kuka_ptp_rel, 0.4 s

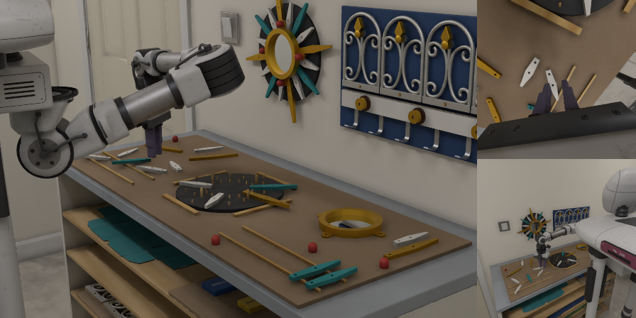R joints 20 110 -86 119 -70 84 145, 543 278 70, 0 0 -100, -71 -70 0, 22. Torso joints 574. Base. Camera 9 -1401 569, 40 87 -29, 91 -42 -3

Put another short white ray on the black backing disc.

PTP_REL {A1 -3.90, A2 -0.41, A3 -2.30, A4 -1.47, A5 -1.13, A6 -0.97, A7 1.38}
